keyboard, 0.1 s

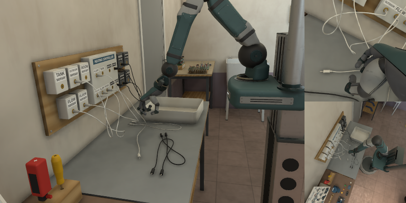R -36 386 1072, 1 96 -27, -89 13 43, 12, tips 17 28 107, 17 67 108, 6 43 74. Base. Camera 566, -2 28 96, 100 5 0

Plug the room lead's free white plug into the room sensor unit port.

> a3 f22 s5 k1 j2
